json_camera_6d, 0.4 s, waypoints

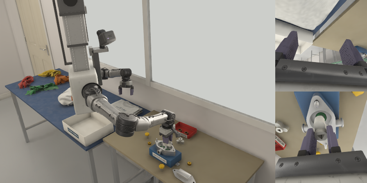R 188 305 1648, 6 89 45, -72 35 -60, 26. L -96 16 2185, 0 99 12, 91 5 -41, 94. Base. Camera 1173, -6 -89 -45
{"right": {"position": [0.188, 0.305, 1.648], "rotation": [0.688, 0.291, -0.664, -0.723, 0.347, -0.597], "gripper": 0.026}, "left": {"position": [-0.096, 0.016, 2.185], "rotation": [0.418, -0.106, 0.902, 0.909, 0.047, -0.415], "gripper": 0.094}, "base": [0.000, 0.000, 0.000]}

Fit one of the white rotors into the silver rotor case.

{"right": {"position": [0.189, 0.308, 1.650], "rotation": [0.688, 0.290, -0.665, -0.723, 0.347, -0.597], "gripper": 0.015}, "left": {"position": [-0.096, 0.016, 2.184], "rotation": [0.418, -0.106, 0.902, 0.909, 0.046, -0.415], "gripper": 0.094}, "base": [0.000, 0.000, 0.000]}
